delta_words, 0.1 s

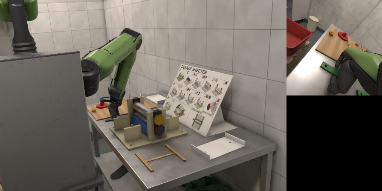R -201 535 1357, 0 100 1, -31 -1 95, 17, tips 16 24 106, 17 69 107, 6 44 74, -10 40 66. Base. Camera 533, -2 28 96, 100 6 0

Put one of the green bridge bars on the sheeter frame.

R down 1 tipaway 0 close 4t501504501i500496501m500500500r500500500 B500500500
